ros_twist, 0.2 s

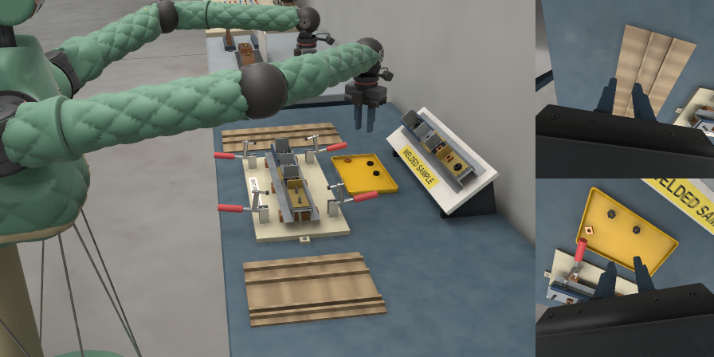R 949 118 154, -1 0 -100, 67 -74 -1, 29. L 864 549 171, 0 -1 -100, 0 -100 1, 26. Base. Camera 518 -1413 748, 9 90 -43, 99 -11 -4

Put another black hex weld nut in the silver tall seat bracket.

right_twist: {linear: {x: 0.127, y: -0.037, z: -0.102}, angular: {x: -0.01, y: 0.01, z: -0.68}}
right_gripper: {position: 0.029}
left_twist: {linear: {x: 0.000, y: 0.000, z: 0.000}, angular: {x: 0.00, y: 0.00, z: 0.00}}
left_gripper: {position: 0.026}
cmd_vel: {linear: {x: 0.000, y: 0.000}, angular: {z: 0.00}}
